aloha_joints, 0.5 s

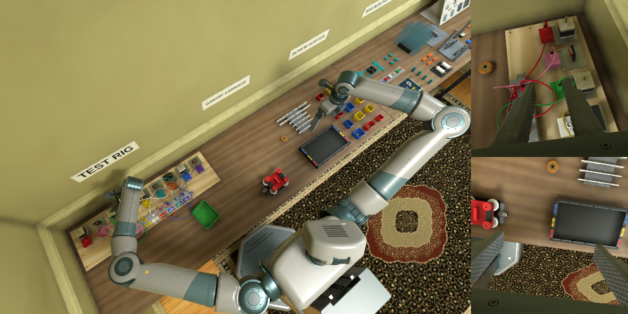R joints -5 124 15 113 125 -84 27, 439 -460 402, 0 0 -100, 0 -100 0, 128. L joints 96 48 -109 79 60 -95 118, 700 575 183, 6 66 -75, 100 -8 1, 39. Torso joints 695. Base. Camera 193 223 1353, 32 -24 -92, -58 -81 0
[1.676, 0.840, -1.906, 1.379, 1.041, -1.654, 2.066, 0.31, -0.084, 2.168, 0.258, 1.971, 2.177, -1.471, 0.471, 1.00, 0.695, 0.000, 0.000, 0.000]

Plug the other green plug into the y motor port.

[1.861, 1.079, -1.870, 2.005, 1.113, -1.759, 1.997, 0.41, -0.087, 2.169, 0.259, 1.969, 2.177, -1.470, 0.471, 1.00, 0.694, 0.000, 0.000, 0.000]
